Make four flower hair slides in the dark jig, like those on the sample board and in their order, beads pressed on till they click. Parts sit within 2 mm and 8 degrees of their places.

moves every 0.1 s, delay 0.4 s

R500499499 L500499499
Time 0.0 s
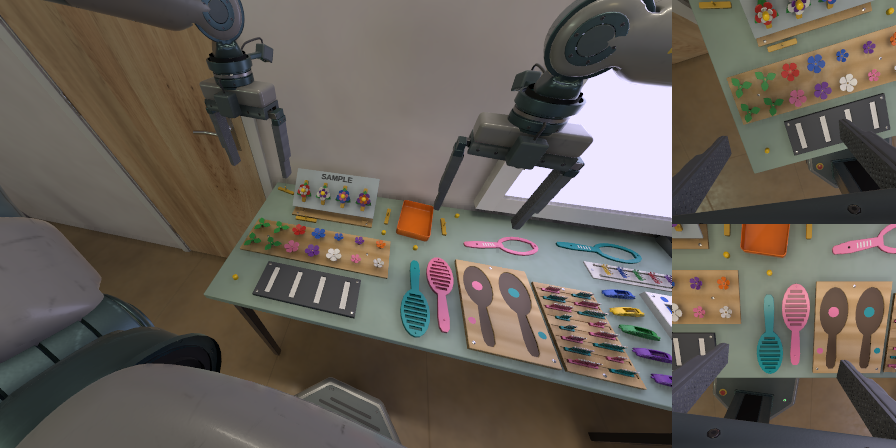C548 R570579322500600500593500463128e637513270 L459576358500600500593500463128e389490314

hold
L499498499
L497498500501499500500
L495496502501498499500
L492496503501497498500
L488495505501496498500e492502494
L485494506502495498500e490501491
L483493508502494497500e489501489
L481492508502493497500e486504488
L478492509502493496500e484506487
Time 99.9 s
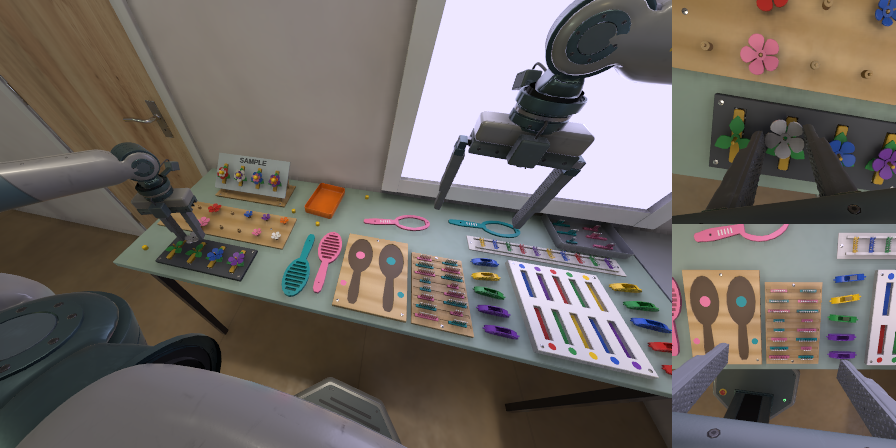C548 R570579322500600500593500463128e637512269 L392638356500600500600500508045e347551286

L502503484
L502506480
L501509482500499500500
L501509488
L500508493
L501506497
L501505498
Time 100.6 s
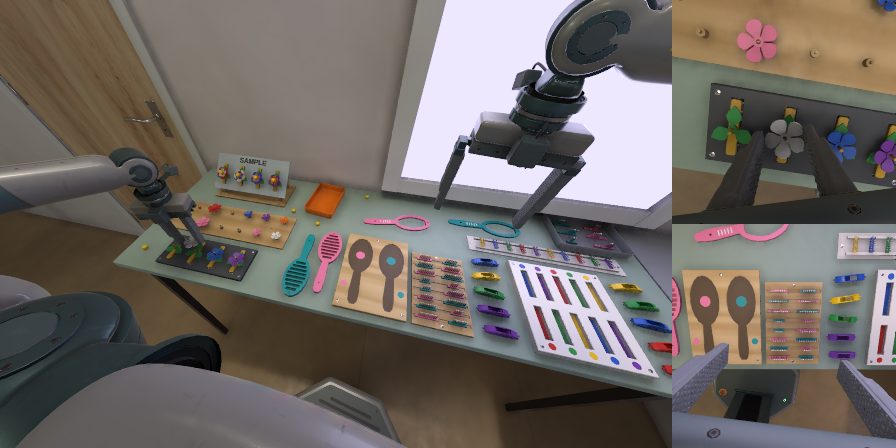C548 R570579322500600500593500463128e637512270 L392640352500600501600500508045e346550283

L501503499
hold
hold
hold
L500503499
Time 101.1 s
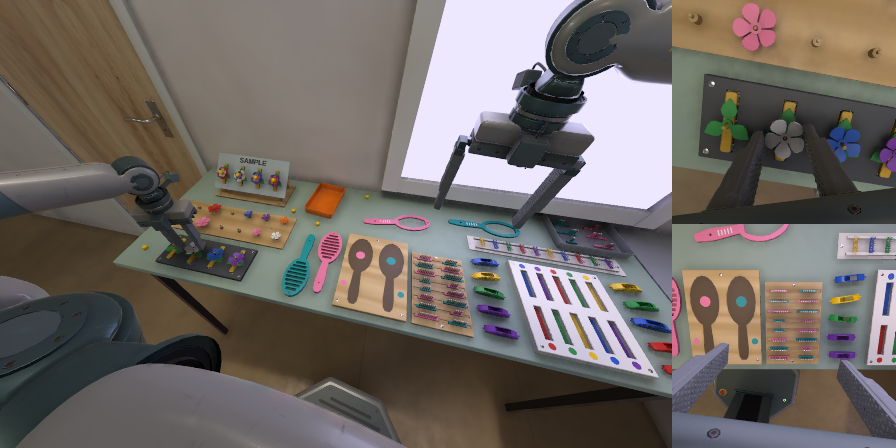C548 R570579322500600500593500463128e637512269 L392643350500600500600500509045e346549283

L500508499
hold
L501504499500500500510
L501501499500500500506
hold
L500499498
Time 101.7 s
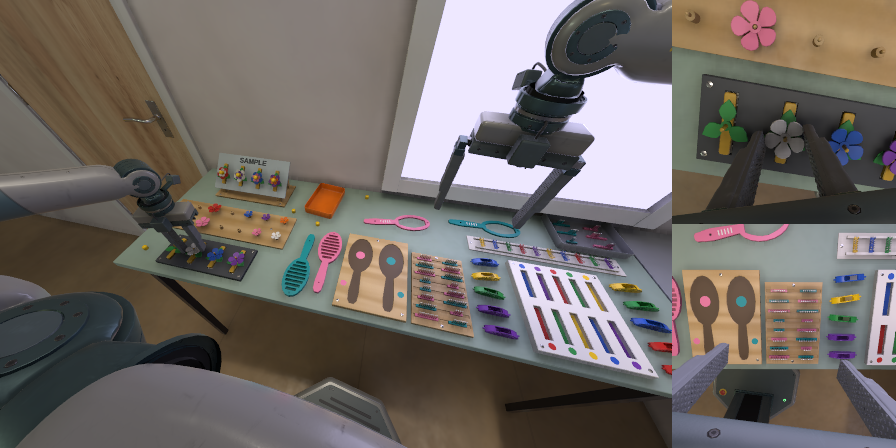C548 R570579322500600500593500463128e637512270 L392645350500600500600500509045e347550284

L500497499
L500490499
L500483503e500504501
L500478520500502501500
L499479540500504500500
L498485558500507500500
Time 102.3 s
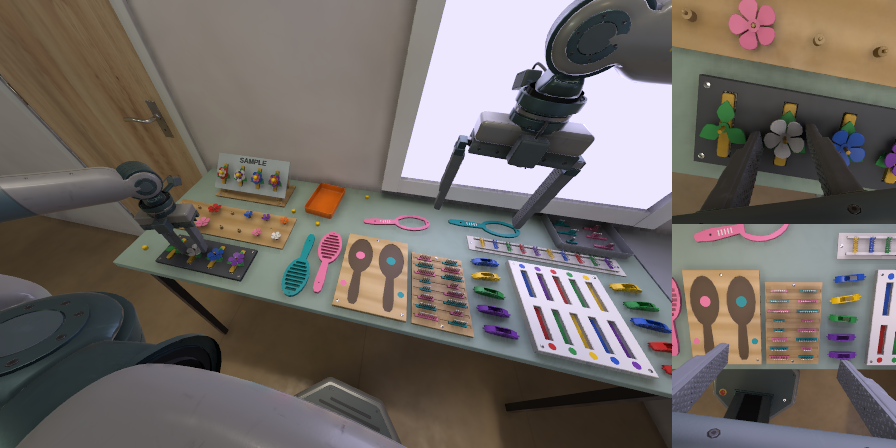C548 R570579322500600500593500463128e637512269 L392646350500600500600500509051e347550284

L498491567500508500500
L498495571500509500500
L498497571501509501500
L498498566501508501500
L498499559501507501500
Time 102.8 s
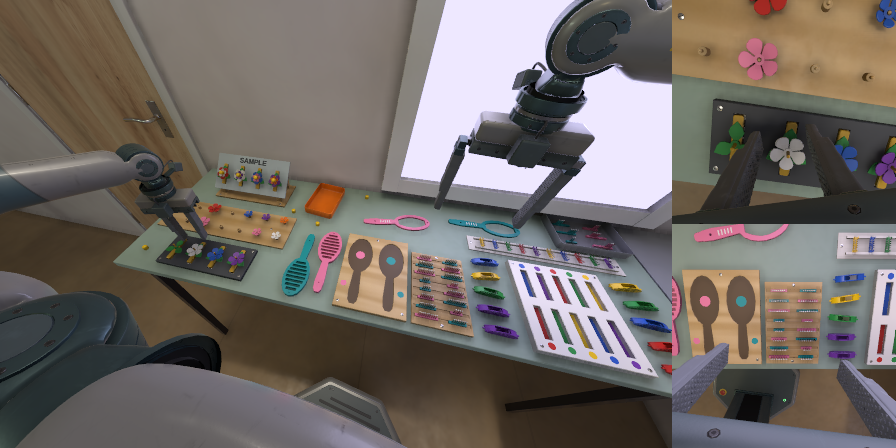C548 R570578322500600500593500463128e637512270 L392639361500600500600500505051e349553290

L498499546501505501500
L499499533e519504526
L499498518
hold
hold
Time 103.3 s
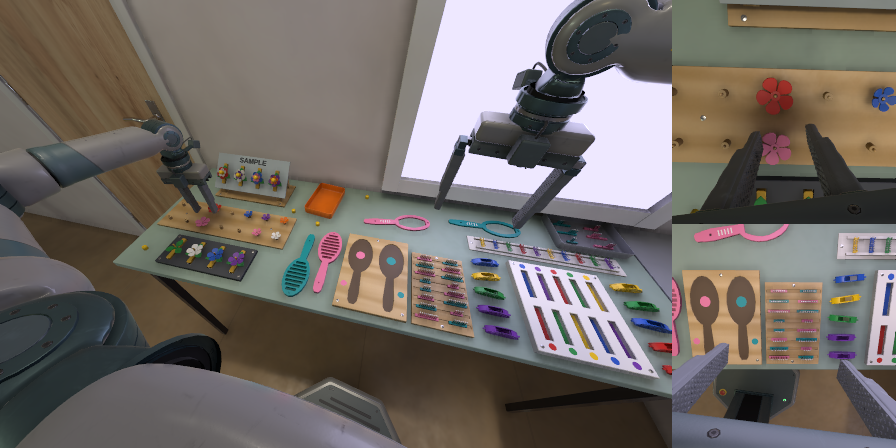C548 R570579322500600500593500463128e637512269 L391638391501600499600499492051e362560314

hold
hold
L500505499
L500511500
L500517500
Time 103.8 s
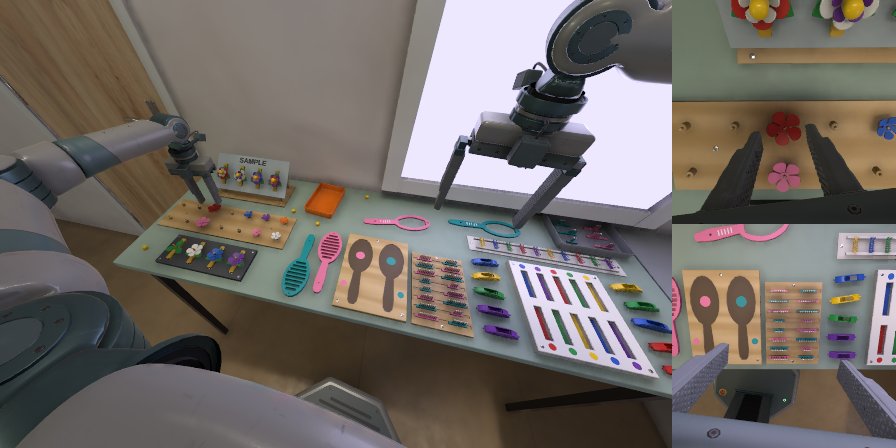C548 R570579322500600500593500463128e637512269 L390638398500600500600500491051e364560317

L501518500
L501515499
L501511499
hold
hold
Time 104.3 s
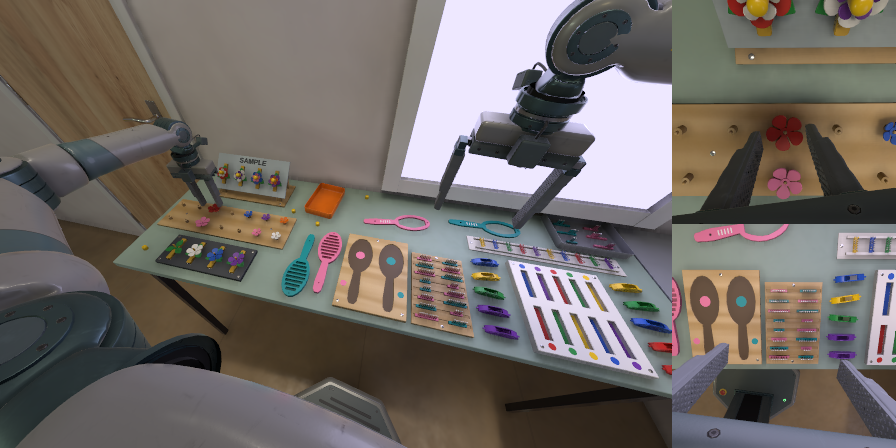C548 R570579322500600500593500463128e637512269 L390643398500600500600500491051e365561318

hold
L500499498500500500491
hold
hold
hold
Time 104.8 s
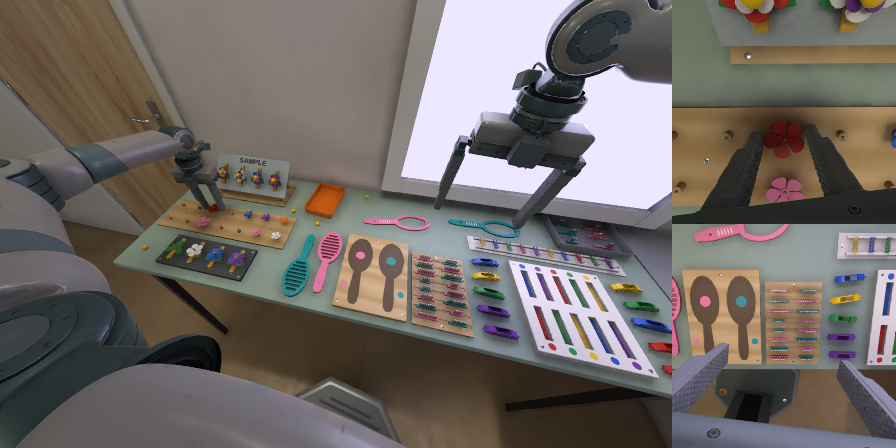C548 R570579322500600500593500463128e637512269 L390646398500600500600500491051e365562318

L501498499
L501492499
L500485497
L494481484501499500500
L487481469500497500500
L481485453500494500500
L477489444500492499500
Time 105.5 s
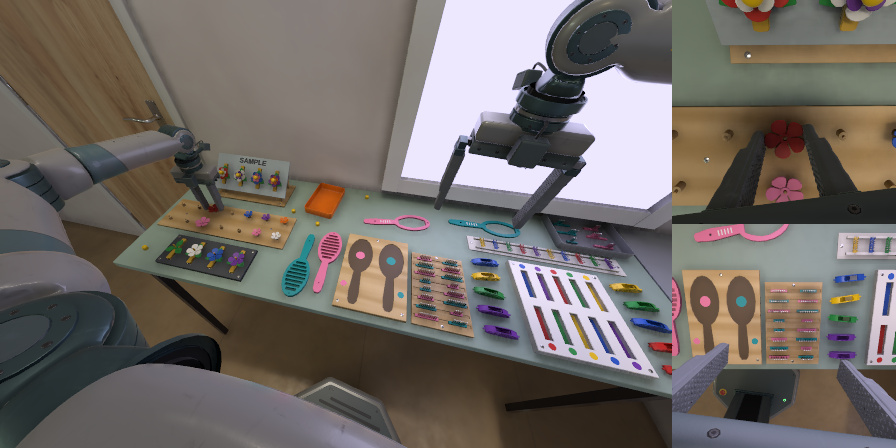C548 R570579322500600500593500463128e637512269 L390646398500600500600500491045e365562318

L476492439500491499500
L476494439499491499500
L478495444499492500500
L481496451499493500500
L485497462
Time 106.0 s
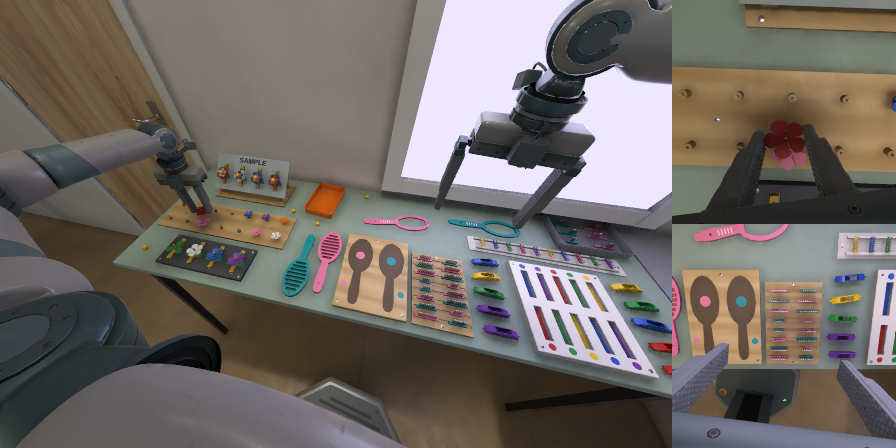C548 R570579322500600500593500463128e637512269 L384639383500600501600500497045e354556301

L490497473500497500500e492495477
L495498484
hold
L500499497
hold
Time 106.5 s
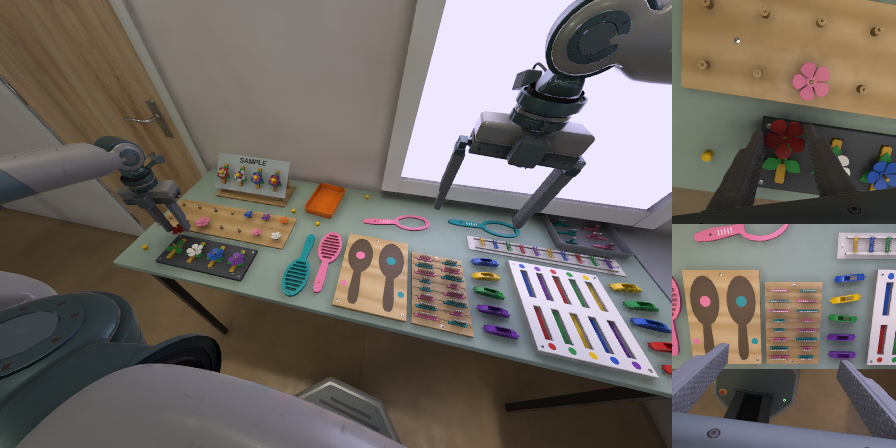C548 R570579322500600500593500463128e638512270 L375638363500600500600500507045e347550284

hold
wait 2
L500500492
L501502485500499500500
L501506480
L502509481
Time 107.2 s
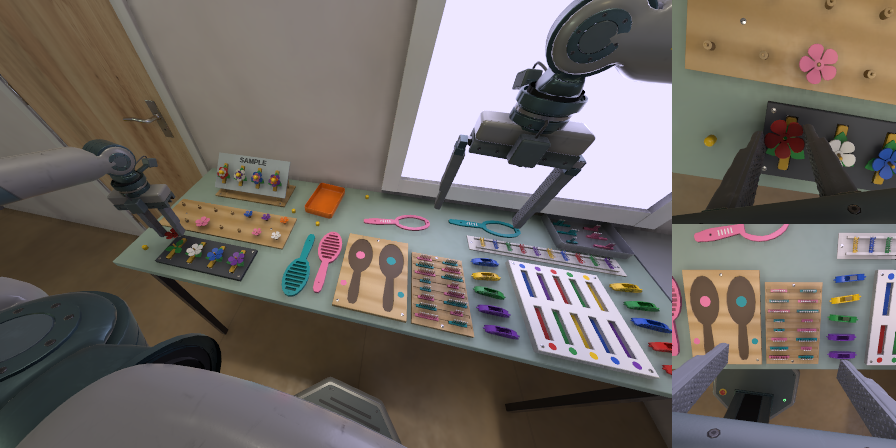C548 R570578322500600500593500463128e637512269 L374638360500600500600500508045e346550282

L501509487
L501508493
L501506497
L501505499
hold
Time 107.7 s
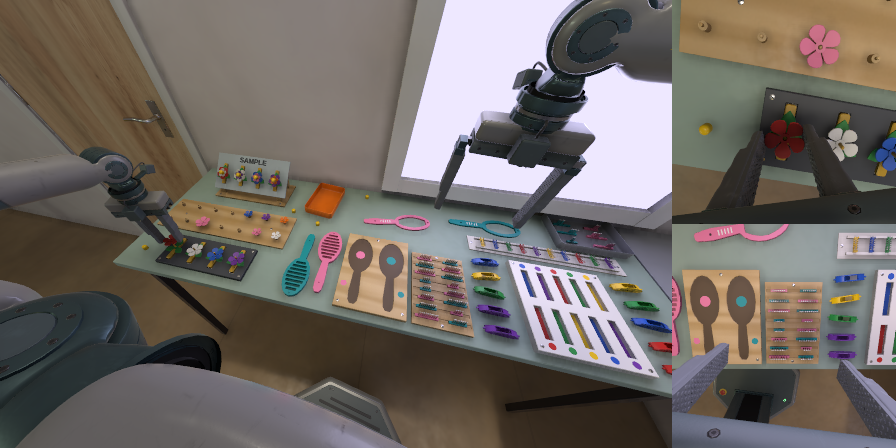C548 R570578322500600500593500463128e637512270 L375641355500600500600500509045e345548278

L500501499
hold
hold
hold
L501503499
